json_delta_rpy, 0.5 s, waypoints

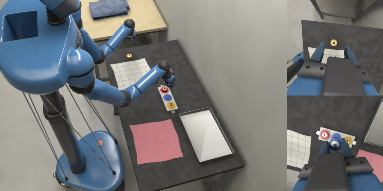R 619 43 169, 30 15 -94, 43 -90 0, 41. L 454 528 170, 3 34 -94, 100 -8 0, 65. Base. Camera 123 -1029 1508, 18 60 -78, 96 -26 2

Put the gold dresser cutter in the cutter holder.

{"right": {"position": {"x": -0.2, "y": 0.5, "z": -83.5}, "grip": 0.33}, "left": {"position": {"x": -0.3, "y": -0.3, "z": -83.6}, "rotation": {"roll": 0.0, "pitch": 0.0, "yaw": -0.1}}, "base": {"forward": -0.2, "left": 0.1, "turn_left": 0.0}}
